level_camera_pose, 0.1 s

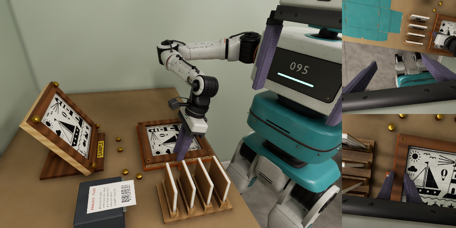R 50 489 520, -23 97 -6, -24 0 97, 27. L 220 154 314, 0 100 0, -52 0 86, 128. Base. Camera 1391, 2 53 85, 100 -5 0
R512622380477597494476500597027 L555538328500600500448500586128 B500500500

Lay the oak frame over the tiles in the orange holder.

R512623380477597494476500597000
